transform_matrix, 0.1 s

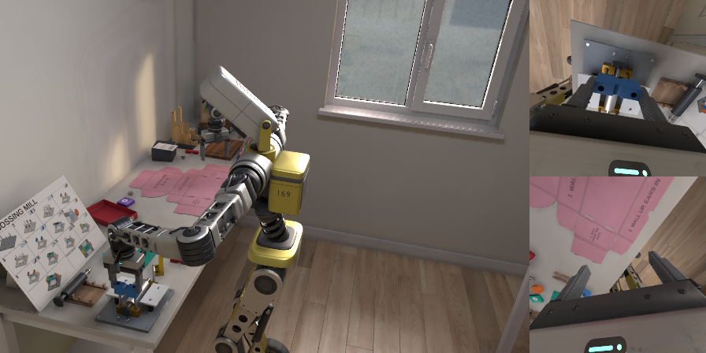R 330 -370 231, -1 0 -100, -71 -70 1, 104. L 339 420 119, 0 -1 -100, 100 0 0, 73. Base. Camera -282 1430 1072, 19 -88 -44, -97 -24 6
right matrix: 0.703 -0.711 -0.007 0.330 -0.711 -0.703 -0.001 -0.370 -0.004 0.006 -1.000 0.231; gripper: 0.104
left matrix: 0.002 1.000 0.005 0.339 1.000 -0.002 -0.012 0.420 -0.012 0.005 -1.000 0.119; gripper: 0.073
base: 0.000 0.000 0.000

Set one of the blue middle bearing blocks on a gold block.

left matrix: 0.002 1.000 0.004 0.338 1.000 -0.002 -0.012 0.420 -0.012 0.004 -1.000 0.117; gripper: 0.062
